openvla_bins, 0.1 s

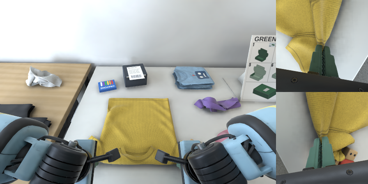R 136 225 434, -2 42 91, -1 -91 42, 3. L -139 222 435, 0 41 91, 0 91 -41, 3. Base. Head 0 43. Camera 1267, 0 -73 -68

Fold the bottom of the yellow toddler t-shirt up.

129 129 128 128 128 128 0 128 128 128 128 128 128 0 128 128 128 128 128
